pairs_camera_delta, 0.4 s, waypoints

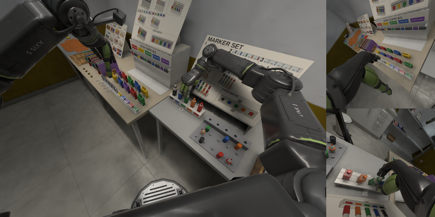R 143 -88 623, -1 65 76, -87 37 -33, 25, tips 15 27 124, 23 67 125, 7 67 125, -10 40 66, -21 39 60. L -212 -170 445, 0 66 75, 22 74 -64, 96, tips 15 12 123, 21 -106 124, 4 -106 125, -13 -107 122, -28 -104 102. Base. Camera 524, 0 -66 -76

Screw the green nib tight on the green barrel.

R: position x=+0 y=+0 z=-1 rotation rx=-0.2 ry=-9.0 rz=-11.6 grip=-14 thumb thumb_x=+0 thumb_y=+8 thumb_z=+0 index index_x=+0 index_y=-8 index_z=+0 middle middle_x=+0 middle_y=-7 middle_z=+0 ring ring_x=+0 ring_y=+0 ring_z=+0 little little_x=+0 little_y=+0 little_z=-1 | L: position x=-1 y=+0 z=+0 | base forward=+0 left=+0 turn_left=+0.0
